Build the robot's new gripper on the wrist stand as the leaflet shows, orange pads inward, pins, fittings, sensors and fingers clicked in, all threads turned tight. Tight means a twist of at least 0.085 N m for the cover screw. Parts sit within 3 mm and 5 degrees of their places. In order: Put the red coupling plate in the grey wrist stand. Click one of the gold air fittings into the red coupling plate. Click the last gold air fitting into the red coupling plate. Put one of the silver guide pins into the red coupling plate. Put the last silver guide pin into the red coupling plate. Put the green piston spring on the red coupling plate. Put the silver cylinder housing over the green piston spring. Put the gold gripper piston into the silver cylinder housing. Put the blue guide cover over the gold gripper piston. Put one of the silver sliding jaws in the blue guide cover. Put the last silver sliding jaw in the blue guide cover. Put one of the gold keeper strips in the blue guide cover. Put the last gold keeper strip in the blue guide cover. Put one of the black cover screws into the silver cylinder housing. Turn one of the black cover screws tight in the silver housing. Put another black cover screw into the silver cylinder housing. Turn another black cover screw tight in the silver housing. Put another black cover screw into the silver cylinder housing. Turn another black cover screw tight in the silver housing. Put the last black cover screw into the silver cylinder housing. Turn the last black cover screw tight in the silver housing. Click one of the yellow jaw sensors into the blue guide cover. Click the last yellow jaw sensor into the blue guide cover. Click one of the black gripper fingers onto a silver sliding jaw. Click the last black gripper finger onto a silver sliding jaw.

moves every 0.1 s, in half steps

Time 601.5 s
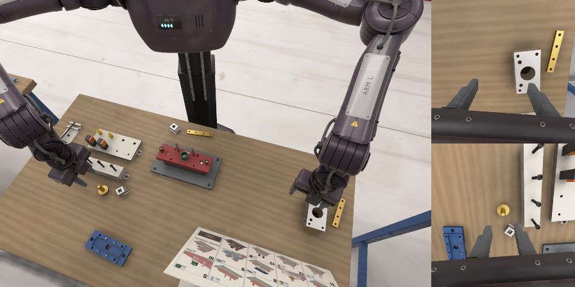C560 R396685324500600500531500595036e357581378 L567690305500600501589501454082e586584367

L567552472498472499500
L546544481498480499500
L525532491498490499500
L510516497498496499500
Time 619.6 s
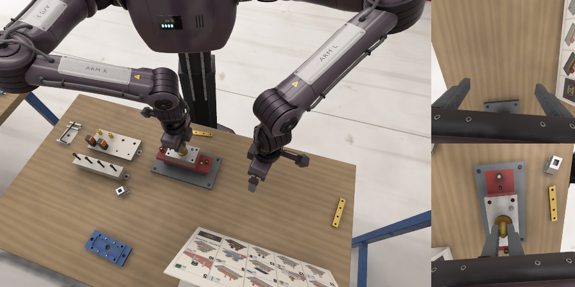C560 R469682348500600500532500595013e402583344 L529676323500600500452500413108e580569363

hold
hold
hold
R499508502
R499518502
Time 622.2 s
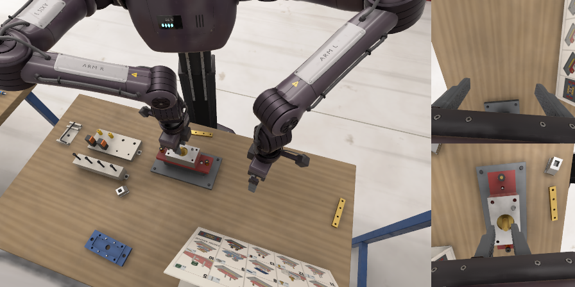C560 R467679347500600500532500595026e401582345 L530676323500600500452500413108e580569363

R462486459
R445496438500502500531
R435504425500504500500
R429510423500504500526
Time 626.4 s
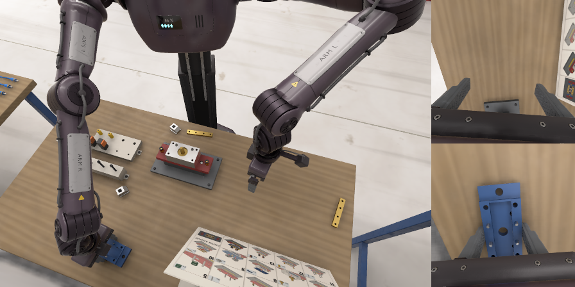C560 R409715276500600500541500591058e416612347 L529676322500600500452500413108e580569363

hold
hold
hold
hold
hold
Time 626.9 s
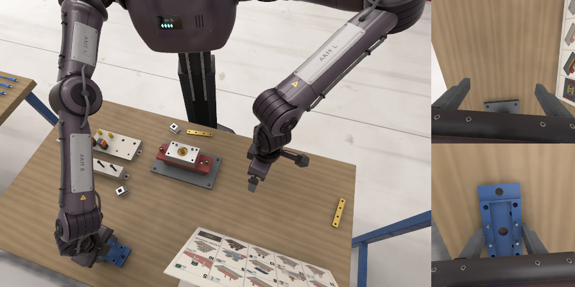C560 R409716276500600501541499591058e417613347 L529676323500600500452500413108e580569363

R501476513
R505456519
R515444527
R523440539501498498500e418454506
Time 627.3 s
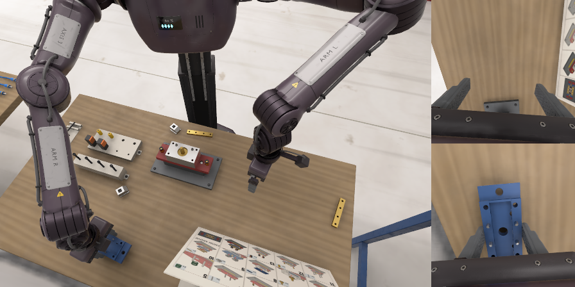C560 R412707279500600500541500591058e405604346 L529676322500600500452500413108e580569364

R529440541e435468511
R542440553500496500500e444464512
R555442567e449462514
R561444575e460470514
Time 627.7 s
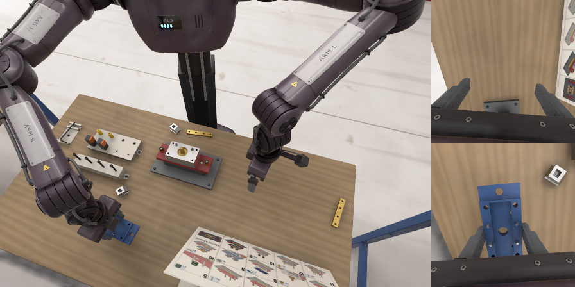C560 R421694291499600499539501592058e388595350 L529676322500600500452500412108e580569364

R564450579503498499500e475478509
R566454579503496499500
R566458579501496498500
R566462579500496500500e501484498
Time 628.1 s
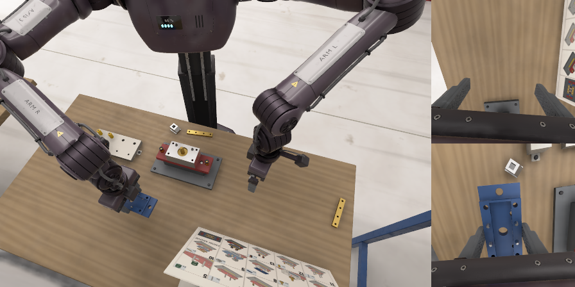C560 R435684308500600499537501593058e382590353 L529676323500600500452500413108e580569363

R567464582e512472492
R567466580503496499500e522466487 Le495498496
R569470581503496499500e530460484
R569472583e540466481
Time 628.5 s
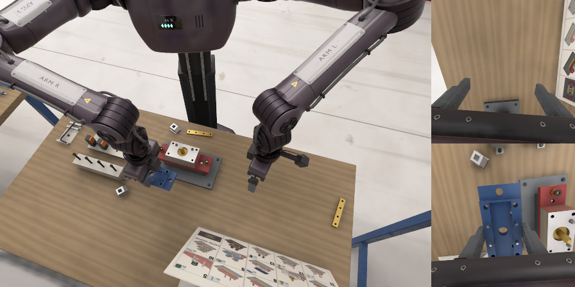C560 R450678326500600500535500594058e385583351 L529676323500600500452500413108e580569363

R566474584500498500500e541466482
R567478582500496500500e551474479
R565482581e557480480
R555492567501496498500e558478484
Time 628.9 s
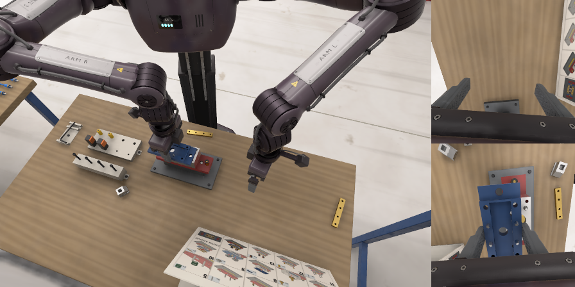C560 R465674344500600499533501595058e396577346 L529676323500600500452500413108e580569363

R539504550e541490488
R519512527
R505520510
R497514503500500500500
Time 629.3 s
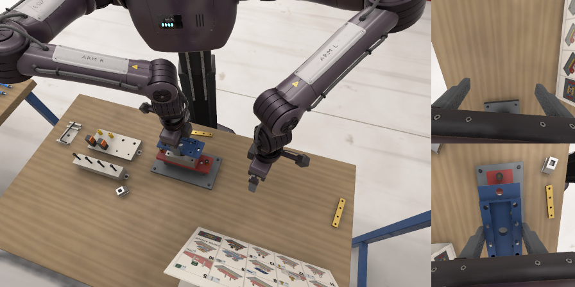C560 R469677348500600500532500595058e402577345 L530676323500600500452500413108e579569363

hold
hold
hold
R501504503
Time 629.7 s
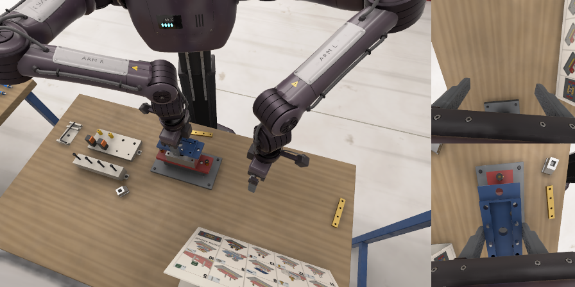C560 R469678348500600500532500595058e402577344 L529676323500600500452500413108e580569363

R499510502
R499512502
R499510502
R499508502
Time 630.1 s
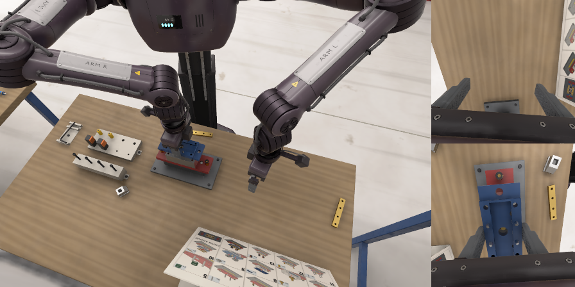C560 R469681348500600500532500595058e403579344 L529676322500600500452500413108e580569363

R497506503
hold
hold
hold
R499508502
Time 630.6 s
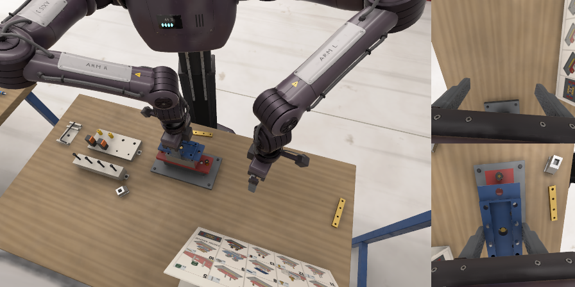C560 R469681348500600500532500595058e403580344 L529676323500600500452500413108e580569363

R499518502
R499516502
R499510502
R499508504
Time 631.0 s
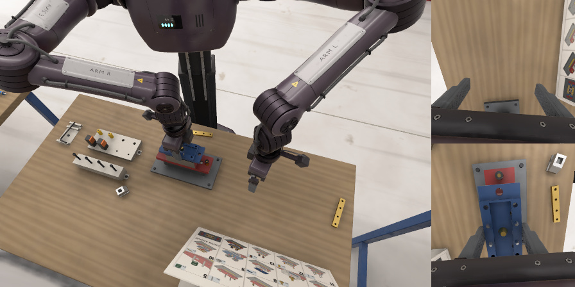C560 R469685348500600500532500595058e404582344 L529676322500600500452500413108e580569363

R499508504
R499508502
R499506502
R499502502
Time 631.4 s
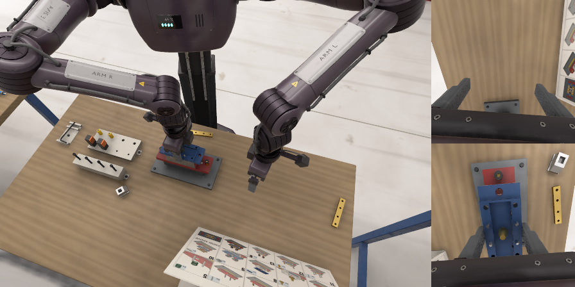C560 R469687348500600500532500595058e404583344 L529676323500600500452500413108e580569363

R499500502500500500500
hold
hold
R499502502500500500514
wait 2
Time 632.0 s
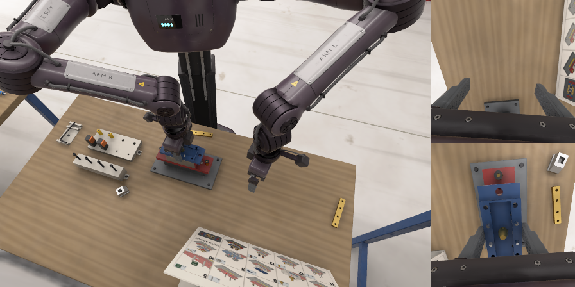C560 R469687348500600500531500595063e404584344 L529676323500600500452500413108e579569363

hold
R497498501
hold
hold
hold
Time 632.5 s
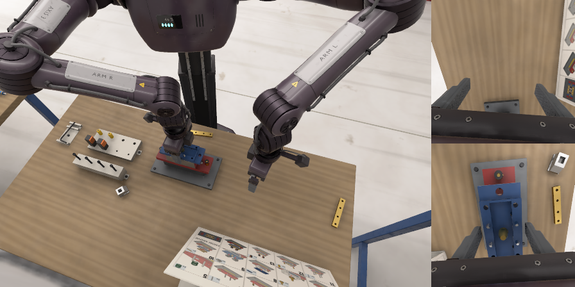C560 R469688348500600500531500595072e404584344 L529676323500600500452500413108e580569363

R499484502
R499468502e499478502
R499456504e497468503
R499448504
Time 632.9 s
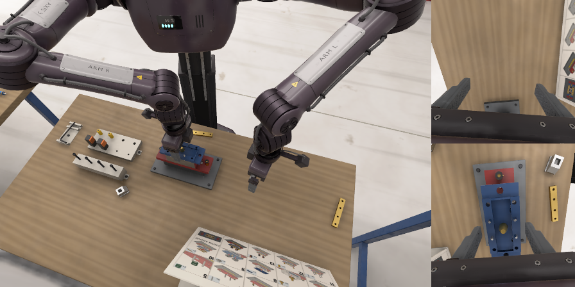C560 R469682348500600500531500595072e403579344 L530676323500600500452500413108e580569363

R499454502
R497470503
R497484501
hold
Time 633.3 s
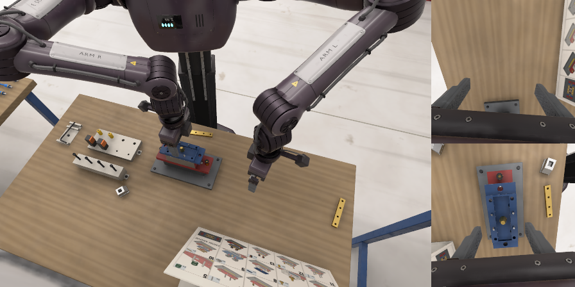C560 R469675348500600500531500595072e402575345 L529676323500600500452500413108e580569363

hold
hold
B500500499
B499502490
B497506475
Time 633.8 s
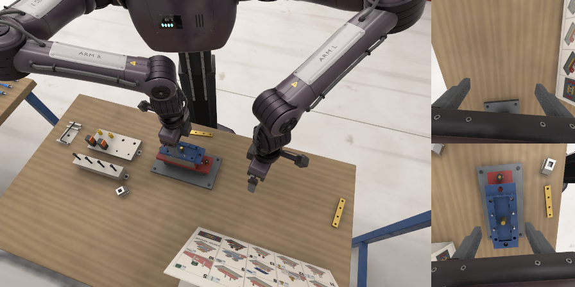C560 R468674348500600500532500595072e401575346 L529676322500600500451500413108e579569362

B494510459
B492513446
B492515438
B492516436
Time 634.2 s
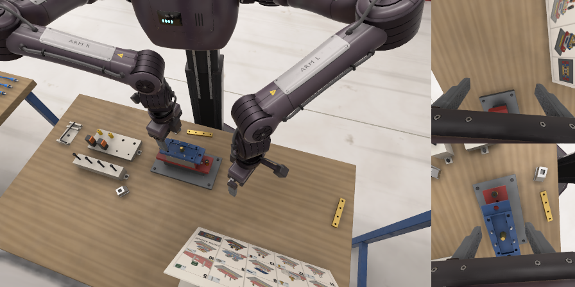C560 R460674354500600500547500588072e393575362 L515676318500600500438500422108e572569350

B492515439
B493513447
B495510460
B497506477
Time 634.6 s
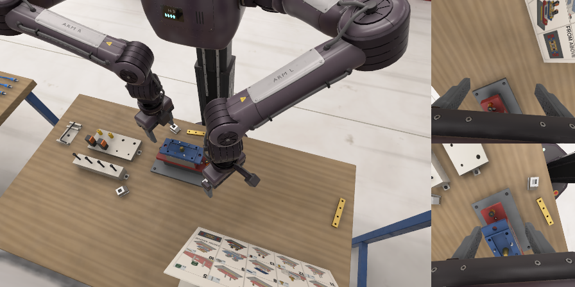C560 R453674360500600500560500580072e388575379 L503676317500600500426500432108e562569339

hold
hold
R499498514500500500497 L517490500500498500500e519508505 B500500500
R500498528500500500482 L540484496500496500500e542512514
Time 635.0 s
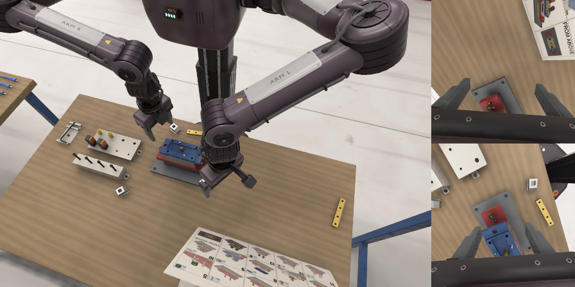C560 R452675362500600501562499579072e388575381 L502675316500600500425500434108e563569338

R503512546 L569486493500492500500e561512524
R506532562500502500476 L594492490500490500500e570510534
R506550571500502500500 L603500489500490500500
R505558569 L604506487500490500500e572526546
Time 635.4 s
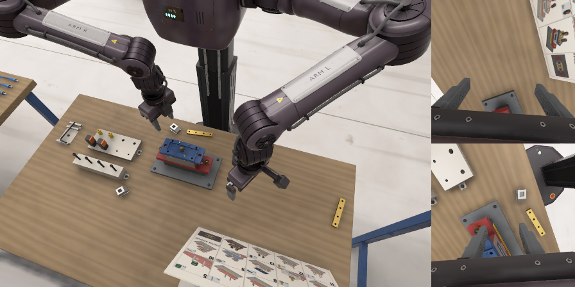C560 R453681374500600500563500578048e387580381 L521674314500600500430500429108e579572346

R501566563 L605508485500490500500e567528548
R499572558500502500500 L604508487501488498500
R501574548 L602510486499488497500
R501570537 L602514486498490499500
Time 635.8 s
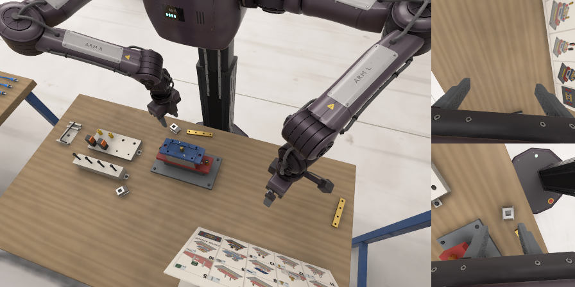C560 R454697386500600501563499577048e389593380 L545676310500600500436500423108e593578358

R500554522e509534499 L602514486500490500500
R498538510 L601516488501488498500e526522532
R499518504 L601518488499488497500
L601522488498490499500
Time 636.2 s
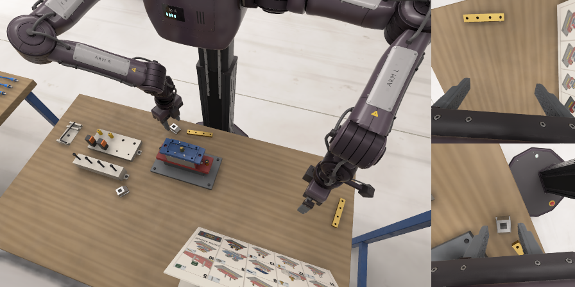C560 R454706389500600501563500577048e390599380 L568680307500600500443500418108e600583367

R499498502 L600524486500490500500
L597528489500490500500
L591534488498490499500
L583540490499490497500
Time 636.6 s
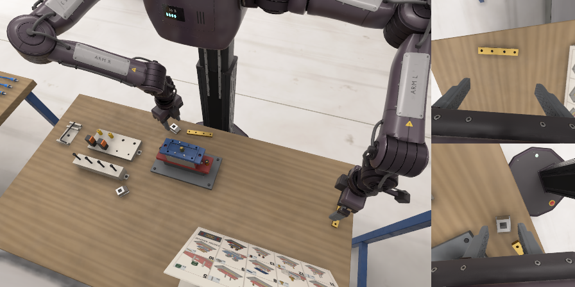C560 R454706389500600501563500577048e390599380 L590687304499600500449500414108e602585370

L559538493
L529532496498498499500
L510516502
L500502504
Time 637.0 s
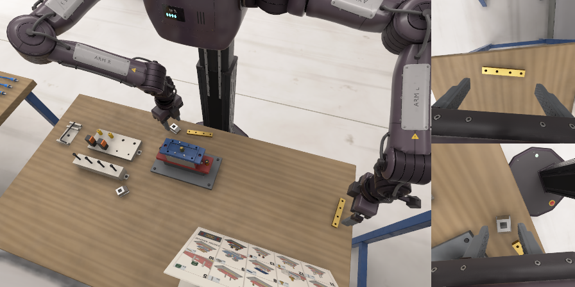C560 R454706389500600501563499577048e390599380 L599695302500600500452500413108e601586367

hold
hold
hold
hold
L497498503
